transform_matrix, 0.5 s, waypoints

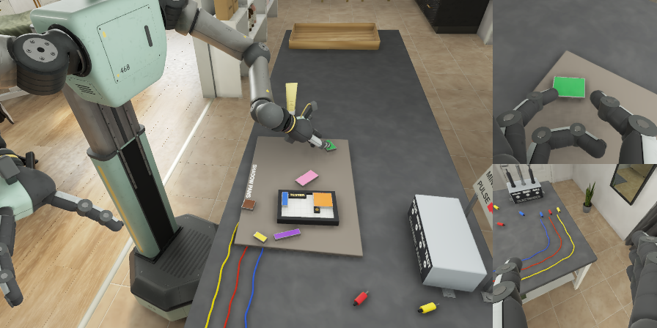R 475 -536 1265, 81 -20 -56, -15 -98 13, 126, tips 0 -75 145, 23 74 147, 0 74 147, -23 74 147. L 636 218 986, 55 56 -62, 71 -70 -1, 38, tips 0 28 145, 23 -104 128, 0 -28 147, -23 22 98. Base. Camera 839 -632 1634, -39 65 -66, 89 46 -7
right matrix: 0.573 -0.147 0.806 0.475 0.022 -0.981 -0.195 -0.536 0.819 0.130 -0.558 1.265; gripper: 0.126; thumb: 0.000 -0.075 0.145; index: 0.023 0.074 0.147; middle: 0.000 0.074 0.147; ring: -0.023 0.074 0.147
left matrix: 0.441 0.710 0.549 0.636 0.434 -0.704 0.562 0.218 0.786 -0.010 -0.619 0.986; gripper: 0.038; thumb: 0.000 0.028 0.145; index: 0.023 -0.104 0.128; middle: 0.000 -0.028 0.147; ring: -0.023 0.022 0.098
base: 0.000 0.000 0.000

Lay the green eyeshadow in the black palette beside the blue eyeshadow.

right matrix: 0.573 -0.148 0.806 0.475 0.023 -0.980 -0.196 -0.536 0.820 0.131 -0.558 1.265
left matrix: 0.424 0.732 0.534 0.638 0.441 -0.681 0.584 0.236 0.791 -0.012 -0.612 0.975; middle: 0.000 -0.028 0.146
